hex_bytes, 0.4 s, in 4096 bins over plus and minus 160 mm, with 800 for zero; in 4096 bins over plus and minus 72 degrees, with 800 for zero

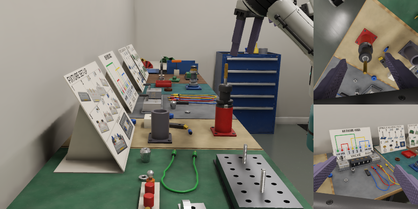R 510 -43 1448, -85 29 43, 47 8 88, 128. L 294 65 1118, -12 97 21, -75 5 -66, 85. Base. Camera 380, 0 22 97, 100 -1 0

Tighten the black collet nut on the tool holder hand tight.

done
